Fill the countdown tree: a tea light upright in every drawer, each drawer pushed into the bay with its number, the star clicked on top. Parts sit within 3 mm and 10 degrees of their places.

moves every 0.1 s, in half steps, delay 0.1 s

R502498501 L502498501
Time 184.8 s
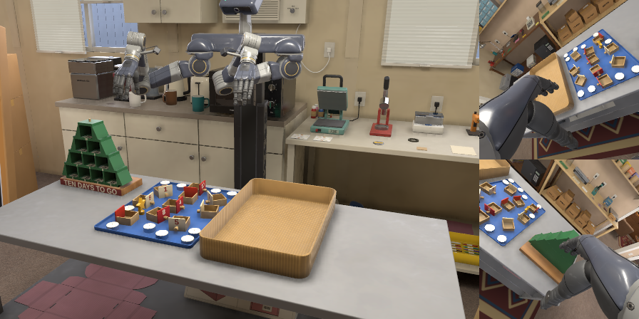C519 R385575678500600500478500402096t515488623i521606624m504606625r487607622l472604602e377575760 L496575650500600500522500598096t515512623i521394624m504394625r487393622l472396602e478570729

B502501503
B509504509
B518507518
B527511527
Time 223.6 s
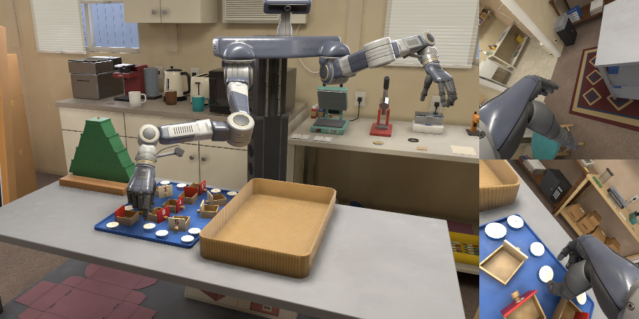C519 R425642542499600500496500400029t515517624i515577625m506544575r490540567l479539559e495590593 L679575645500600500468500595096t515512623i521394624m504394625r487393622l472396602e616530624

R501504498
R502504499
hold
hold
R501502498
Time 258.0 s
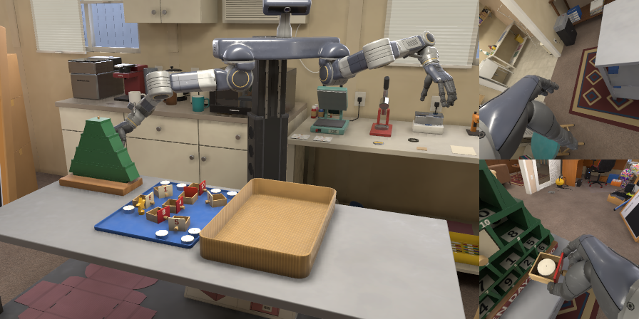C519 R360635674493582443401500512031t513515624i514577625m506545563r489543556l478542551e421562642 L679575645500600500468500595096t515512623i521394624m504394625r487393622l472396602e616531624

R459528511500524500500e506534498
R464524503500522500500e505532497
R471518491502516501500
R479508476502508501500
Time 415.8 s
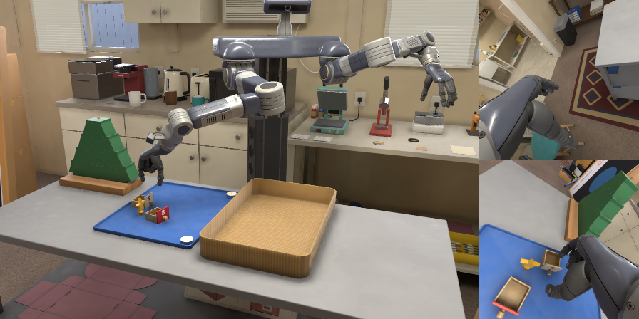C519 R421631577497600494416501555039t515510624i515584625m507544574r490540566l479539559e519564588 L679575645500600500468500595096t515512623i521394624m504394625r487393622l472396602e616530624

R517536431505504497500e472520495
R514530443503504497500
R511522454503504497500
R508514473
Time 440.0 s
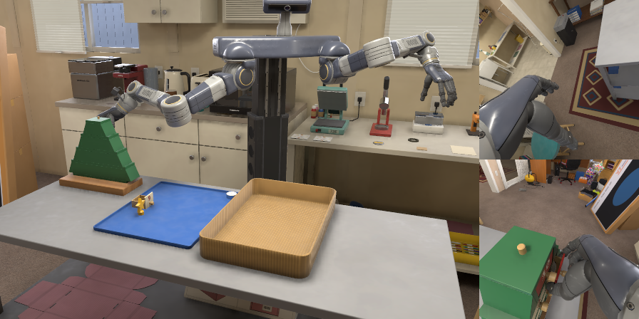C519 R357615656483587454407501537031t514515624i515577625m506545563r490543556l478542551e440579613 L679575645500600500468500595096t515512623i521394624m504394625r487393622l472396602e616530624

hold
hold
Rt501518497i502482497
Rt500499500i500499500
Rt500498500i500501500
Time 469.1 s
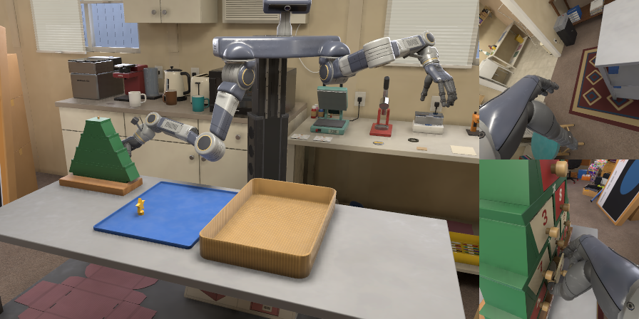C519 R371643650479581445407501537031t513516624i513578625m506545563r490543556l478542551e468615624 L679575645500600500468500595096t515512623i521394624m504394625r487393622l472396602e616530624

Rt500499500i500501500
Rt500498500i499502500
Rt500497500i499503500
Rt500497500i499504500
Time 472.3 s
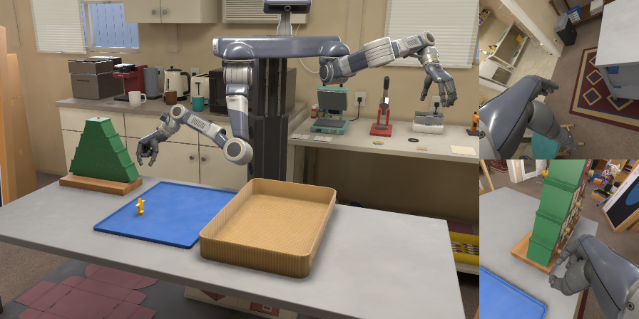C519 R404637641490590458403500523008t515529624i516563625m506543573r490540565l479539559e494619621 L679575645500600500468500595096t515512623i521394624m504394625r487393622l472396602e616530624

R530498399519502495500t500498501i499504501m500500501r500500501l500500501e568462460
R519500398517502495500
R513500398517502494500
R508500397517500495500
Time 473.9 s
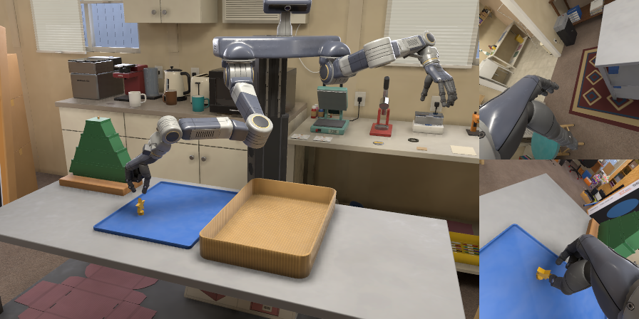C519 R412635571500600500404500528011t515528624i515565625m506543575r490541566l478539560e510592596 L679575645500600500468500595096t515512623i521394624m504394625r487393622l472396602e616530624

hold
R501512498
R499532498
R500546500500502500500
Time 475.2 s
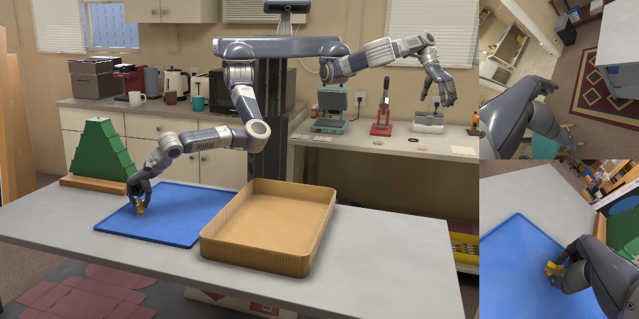C519 R412648571500600500404500528011t515528624i515565625m506543575r490541566l478539560e508598599 L679575645500600500468500595096t515512623i521394624m504394625r487393622l472396602e616530624

hold
Rt500505500i501495500
Rt500505500i500495500
Rt500504500i500495500
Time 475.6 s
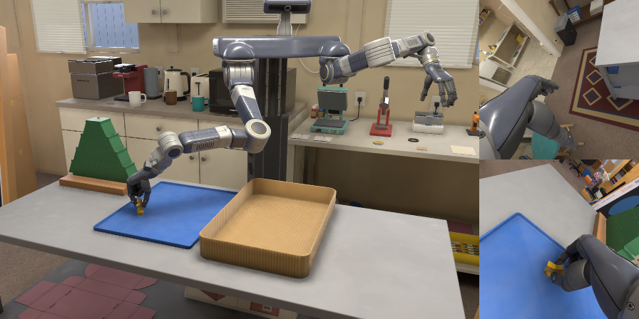C519 R412648571500600500404500528003t515534624i516560626m506543575r490541566l478539560e508598599 L679575645500600500468500595096t515512623i521394624m504394625r487393622l472396602e616530624

Rt500504500i500495500
Rt500502499i500497499
Rt501506498i501494498m500500499r500500499l501500499
R499502498t502510496i502490496m500500497r500500497l501500497
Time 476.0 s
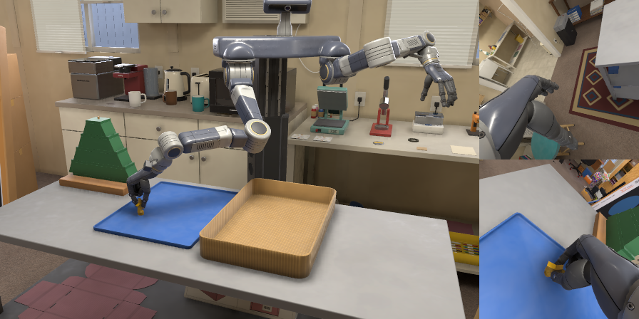C519 R412648571500600500404500528000t515535625i516558626m506543575r490541566l478539560e508598599 L679575645500600500468500595096t515512623i521394624m504394625r487393622l472396602e616530624

Rt502512496i502489496e501494496
Rt501512496i502488496m500500497r500500497l501500497
Ri502489496m500500497r500500497l501500497
R500490500m500500497
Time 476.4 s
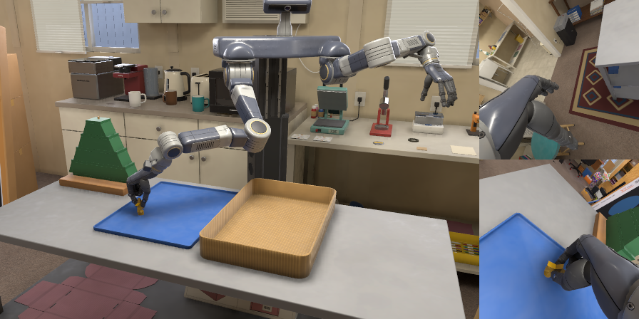C519 R412648571500600500404500528000t515537624i516557625m506543571r490540563l479539556e508597599 L679575645500600500468500595096t515512623i521394624m504394625r487393622l472396602e616530624

R498466501500498500500m500500497r500500497l500500498
R490444509500492500500m500500497r499500497l500500498
R475430525502480499500
R463424539502470499500m500500497r500501497l500501498e486470479
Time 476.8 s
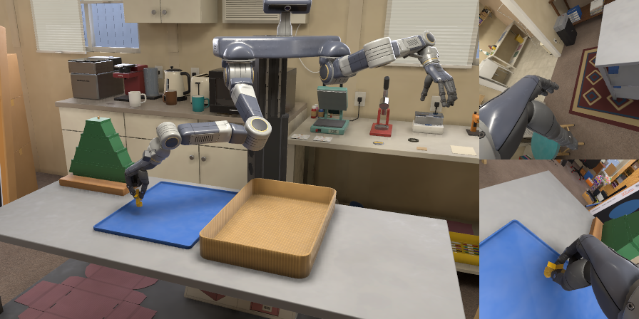C519 R409636574500600500402500521000t515537624i517556625m507544567r490540559l479539553e508594596 L679575645500600500468500595096t515512623i521394624m504394625r487393622l472396602e616530624

R456424546500466500500e475466475
R453424549500464500500t502512496i501489496m500500497e462466475
R452424547500464500500e448464474
R454426547500464500500m500501498r499501499l500501499e436460475
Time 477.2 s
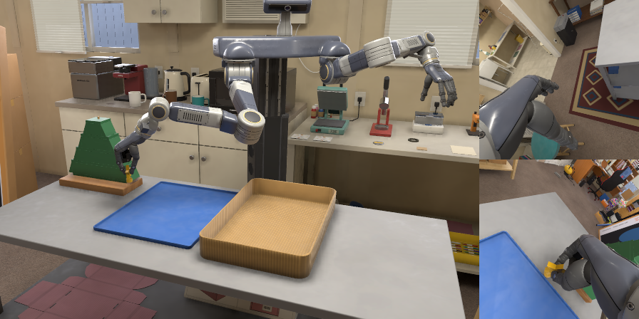C519 R400621584500600500400500498000t515537624i516556625m507544564r491541557l479540552e503588592 L679575645500600500468500595096t515512623i521394624m504394625r487393622l472396602e616530624

R452426547501462502500e424452478
R453424549501462502500
R455424549502464499500
R455428549502464499500
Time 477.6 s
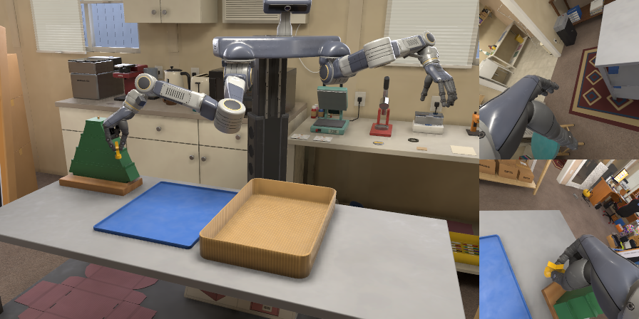C519 R389603595500600499405500470000t515537624i516556625m507545563r490542556l478541551e487578587 L679575645500600500468500595096t515512623i521394624m504394625r487393622l472396602e616530624

R455430549500462500500
R454432553500462500500
R455436557501464502500
R457442559500464500500e402438546
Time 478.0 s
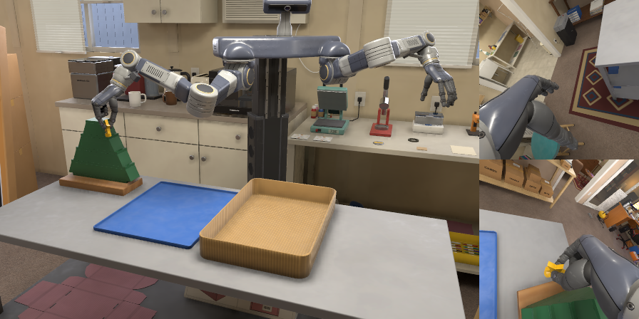C519 R379587607500600500417500444000t515537624i516556625m507545563r490542556l478541551e465565590 L679575645500600500468500595096t515512623i521394624m504394625r487393622l472396602e616530624

R460448560500464500500e407438555
R461456566500464500500e412452566
R463468572500464500500e418462575
R466478575498464501500e423466584
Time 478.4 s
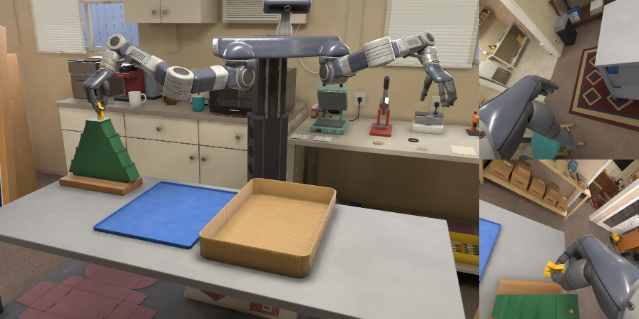C519 R369576622500600500436500423000t515537624i516556625m507545563r490542556l478541551e444553602 L679575645500600500468500595096t515512623i521394624m504394625r487393622l472396602e616530624

R470488574498466501500e433472585
R474492569501470502500
R480498559501476502500
R485506545500482500500
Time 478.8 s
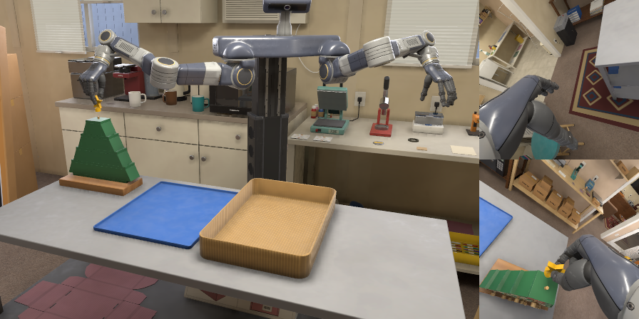C519 R362574638500600500457500410000t515537624i516556625m507545563r490542556l478541551e430547620 L679575645500600500468500595096t515512623i521394624m504394625r487393622l472396602e616530624

R491518527500488500500
R495520514501494502500
R501512502
R503504497500500500500
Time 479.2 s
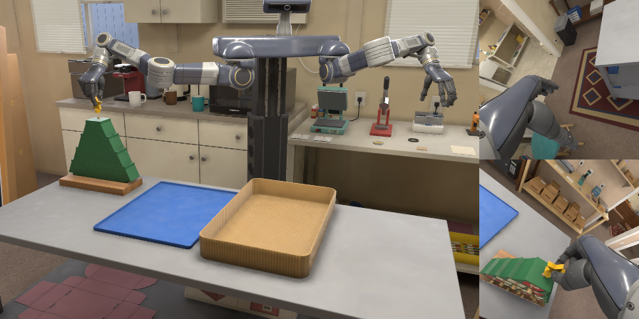C519 R360577644500600500464500407000t515537624i516556625m507545563r490542556l478541551e426548628 L679575645500600500468500595096t515512623i521394624m504394625r487393622l472396602e616530624

hold
R502500499
R502504501498502501500
R503510503494506502500
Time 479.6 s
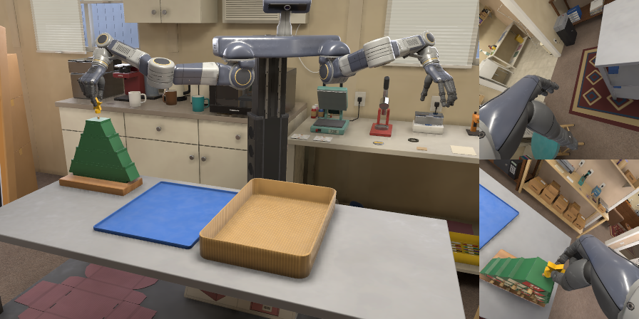C519 R360577644500600499464499407000t515537624i516556625m507545563r490542556l478541551e425548628 L679575645500600500468500595096t515512623i521394624m504394625r487393622l472396602e616530624

R504516501492506502500
R504516499
R503514497
R501514498
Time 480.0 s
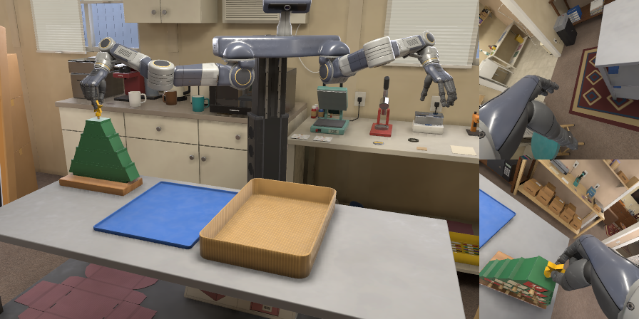C519 R360580644499600495461495408000t515537624i516556625m507545563r490542556l478541551e426550628 L679575645500600500468500595096t515512623i521394624m504394625r487393622l472396602e616530624

R502510499
R504504499
hold
hold
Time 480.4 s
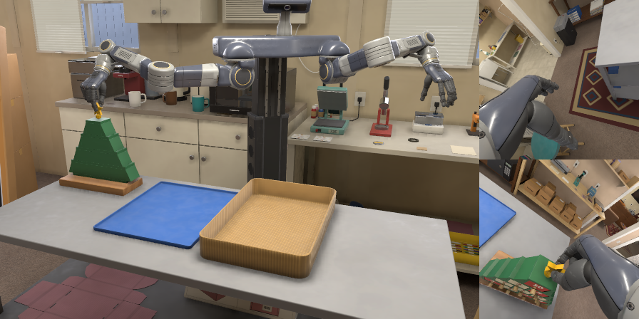C519 R360582644499600495461495408000t515537624i516556625m507545563r490542556l478541551e426551628 L679575645500600500468500595096t515512623i521394624m504394625r487393622l472396602e616530624

hold
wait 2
Rt503511496r500501499l500501500
hold
hold
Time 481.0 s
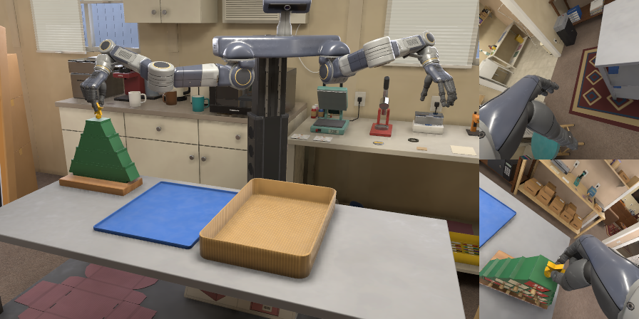C519 R360582644499600495461495408000t515537624i516556625m507545563r490542556l478542551e426551628 L679575645500600500468500595096t515512623i521394624m504394625r487393622l472396602e616530624

R504504499t502515495i502486495r500500501
R504510499t503525490i505476489m500500501l501499501
R503512497t505533484i507468483
R503514497i507468482
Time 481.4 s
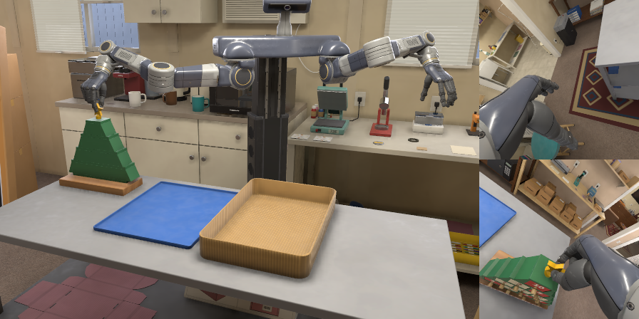C519 R361583644499600495461495408000t516538624i516556625m507545564r490542557l478541551e426552627 L679575645500600500468500595096t515512623i521394624m504394625r487393622l472396602e616530624

R502518499t505532484m500500499r500501499l500501500
R502520499i507467481
Ri507467482
hold
R501514498
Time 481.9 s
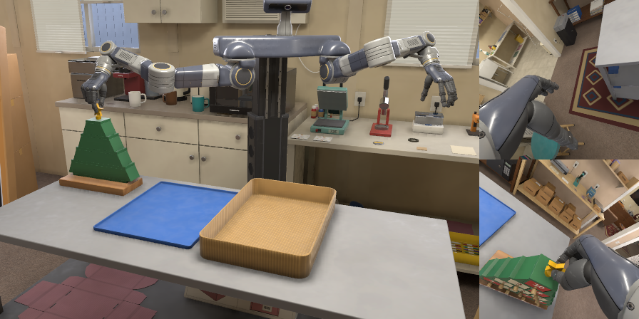C519 R361583644498600495461494408000t515539623i516557625m507545563r490543556l478542551e426552627 L679575645500600500468500595096t515512623i521394624m504394625r487393622l472396602e616530624

R503508497
R503502497
R503498497
R504498499
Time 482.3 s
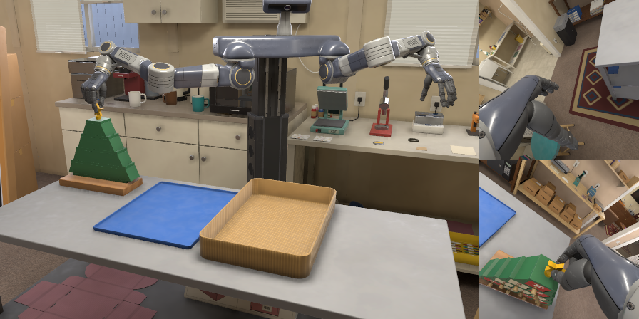C519 R360583644499600495461495408000t515538624i516556625m507545563r490543556l478542551e426552627 L679575645500600500468500595096t515512623i521394624m504394625r487393622l472396602e616530624

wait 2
Rt503525489i505473487l500500499
Rt503518493i504480491
R504496499t502514495i503484493
R504492499t502511497i503487495
R504490499t502509497i502489496
R504488499t501507498i501491497
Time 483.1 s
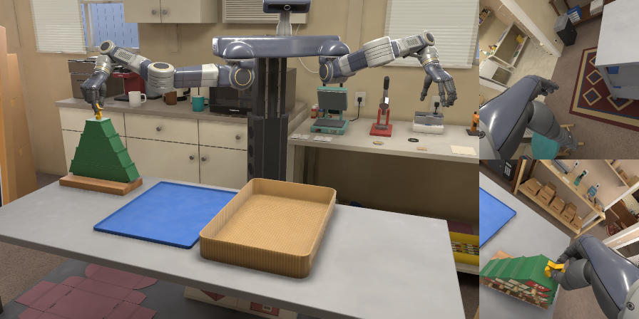C519 R360583644499600496461496408000t516537624i517557626m507545563r490543556l478542550e426552628 L678575645500600500468500595096t515512623i521394624m504394625r487393622l472396602e616530624

Rt500507498i500492497l501500501
Rt500506498m500500501r500500501
Rt501505498i501493498m500500502r500499501l501499502
Ri501494498r500499502
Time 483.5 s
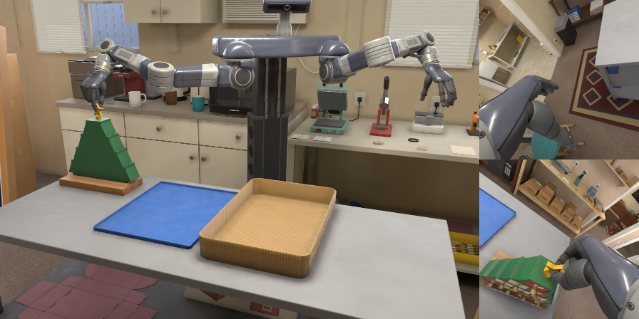C519 R360582644499600495461495408000t516537624i516557626m507545563r490543556l478542551e426551628 L679575645500600500468500595096t515512623i521394624m504394625r487393622l472396602e616530624

Rt501504499m500500502l500499502e501486502
Rt500504499m500500502r500499502e501472502
Re502460501
Rm500499502l501500501e504458501
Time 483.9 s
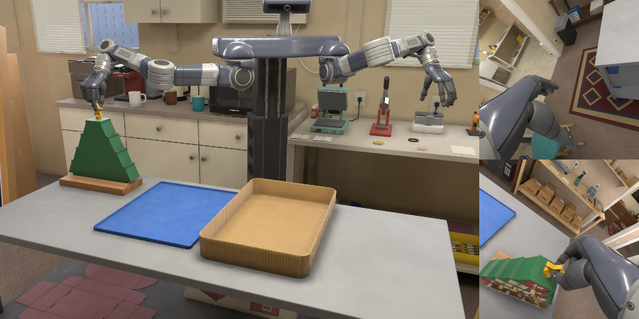C519 R360581644499600495461495408000t516536624i516558626m507545565r490542558l478541553e426548627 L678575645500600500468500595096t515512623i521394624m504394625r487393622l472396602e616530624

Rr500500501e507452502
Re506454507
R504498499e506464507
Re502478508
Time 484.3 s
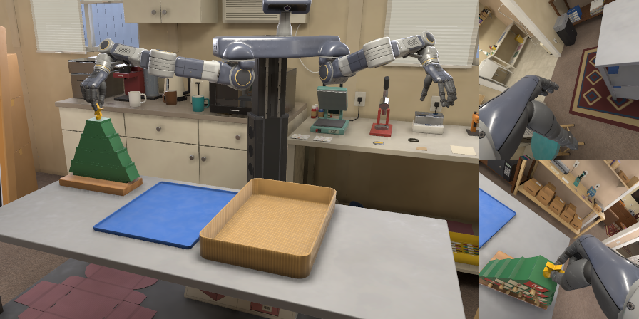C519 R360581644499600495461495408000t516536624i516558625m507544567r490542560l479541554e428537627 L679575645500600500468500595096t515512623i521394624m504394625r487393622l472396602e616530624

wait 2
Rt500503499i501495499m500500501l500500501
Rt500501500i500498500
Rt500499500i500501500m500500499l500500499
Rt500498500i500502500m500500499l500500499
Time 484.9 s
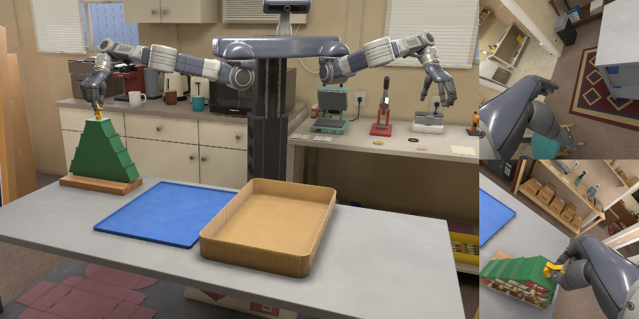C519 R361581644499600495461495408000t516536624i516559626m507544568r490542560l478541554e428536627 L679575645500600500468500595096t515512623i521394624m504394625r487393622l472396602e616530624

Rt500497500i500503499
Rt500496500i499504500
Rt500490500i499510500m500500502r500500502l500500502
Rt500484500i499516500m500499503l500500503
Rm500498504
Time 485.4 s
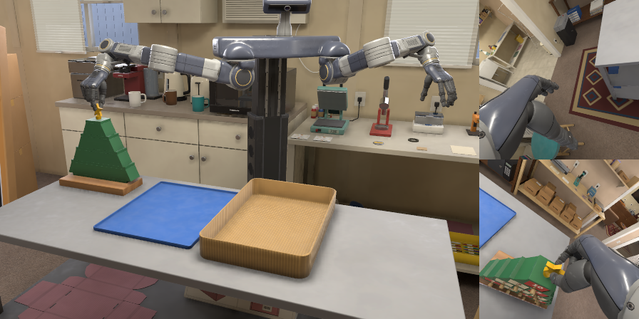C519 R361581644499600495461495408008t515531624i515564626m507544567r490542560l478541554e428536627 L679575645500600500468500595096t515512623i521394624m504394625r487393622l472396602e616530624

Rm499499503r500500502
Rm499501504l500500502
Rr500500502
R501498498r500500502
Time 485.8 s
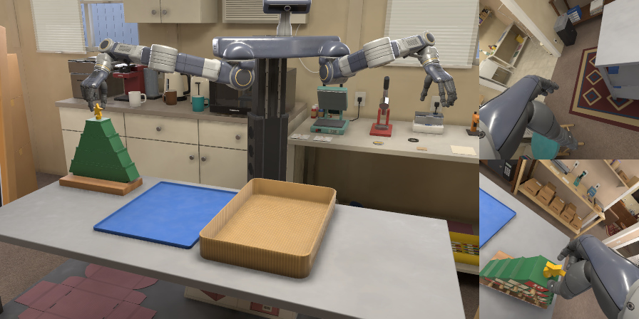C519 R361581644499600495461495408027t515518624i515577625m506542572r490541563l478541557e428536627 L679575645500600500468500595096t515512623i521394624m504394625r487393622l472396602e616530624

R501480498l501499501e496504507
R504454499r500499501e492506510
R509436510r500499501e489506520
R513426526l500499501e484504533
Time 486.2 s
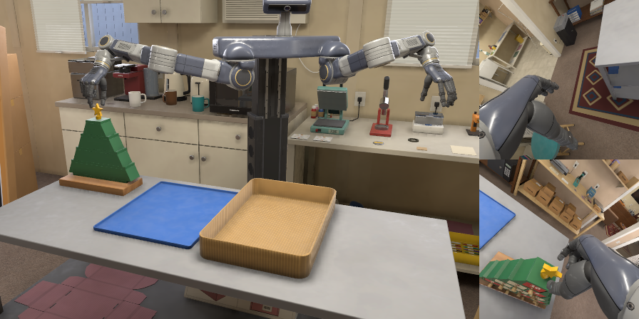C519 R361576644499600496461495408028t515517624i515577625m506543574r490541565l479540559e428536627 L679575645500600500468500595096t515512623i521394624m504394625r487393622l472396602e616530624

R518436539e485506537
R519456543r500500501e485502539
R513480528
R506494507
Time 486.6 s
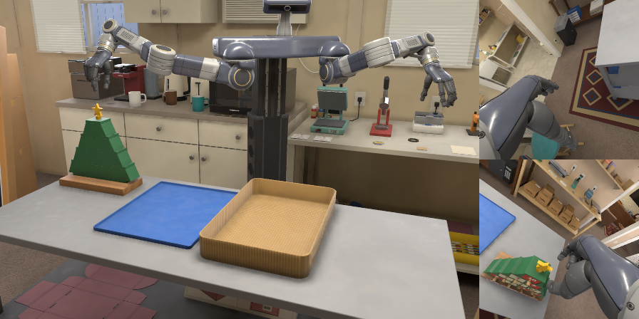C519 R364562652499600496461496408028t515517624i515577625m506543574r490540566l478539560e425537634 L679575645500600500468500595096t515512623i521394624m504394625r487393622l472396602e616530624

hold
hold
hold
hold
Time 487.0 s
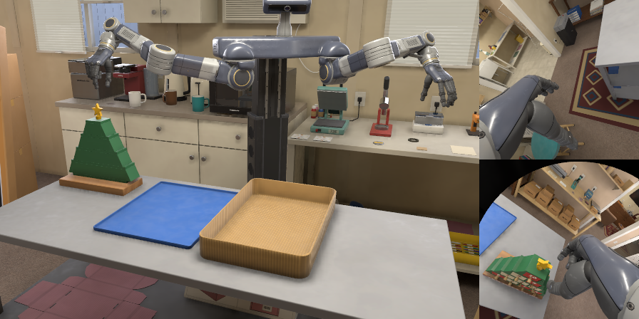C519 R364562653499600495461495408028t515517624i515577625m506543574r490540566l478539560e425537634 L679575645500600500468500595096t515512623i521394624m504394625r487393622l472396602e616530624

R506508509498510499500
R511514520497520497500e499502498
R513520528497528497500e502498493
R515522533495534497500e502498493
